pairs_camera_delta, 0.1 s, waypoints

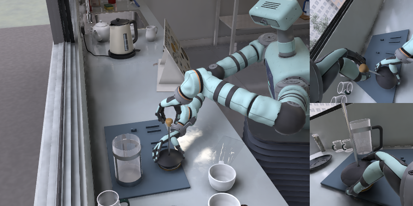R 54 209 1284, 10 90 -42, -98 4 -17, 81, tips 13 -13 101, 18 89 104, 4 90 105. L 51 61 1196, 3 85 52, 94 15 -30, 29, tips 13 -18 104, 20 -59 105, 5 -60 106. Base. Camera 889, -2 -85 -52

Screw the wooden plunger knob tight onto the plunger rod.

R: position x=+0 y=+0 z=+0 rotation rx=+0.1 ry=+0.1 rz=-0.1 grip=-5 thumb thumb_x=+0 thumb_y=+3 thumb_z=+1 index index_x=-2 index_y=-5 index_z=+1 middle middle_x=+1 middle_y=-5 middle_z=+1 | L: position x=-2 y=-1 z=+1 rotation rx=-0.8 ry=-23.7 rz=-14.0 grip=+1 thumb thumb_x=+0 thumb_y=-2 thumb_z=+0 index index_x=+0 index_y=+1 index_z=+0 middle middle_x=+0 middle_y=+1 middle_z=+0 | base forward=+0 left=+0 turn_left=+0.0
